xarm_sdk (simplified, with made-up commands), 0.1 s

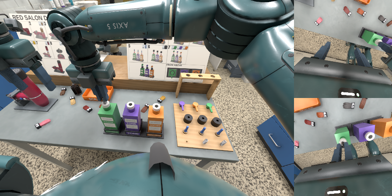R 362 181 194, 1 -1 -100, 1 -100 1, 11. L 331 351 257, 1 0 -100, 6 -100 0, 76. Base. Head 5 46. Camera 110 7 466, 69 6 -72, 9 -100 0
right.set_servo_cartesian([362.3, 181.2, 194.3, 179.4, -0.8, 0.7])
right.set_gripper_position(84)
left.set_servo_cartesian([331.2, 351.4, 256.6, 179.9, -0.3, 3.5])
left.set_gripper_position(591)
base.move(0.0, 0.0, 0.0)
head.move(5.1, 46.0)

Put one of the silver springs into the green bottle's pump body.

right.set_servo_cartesian([361.8, 181.1, 189.0, 179.4, -0.8, 0.7])
right.set_gripper_position(0)
base.move(-0.2, -0.2, 0.0)
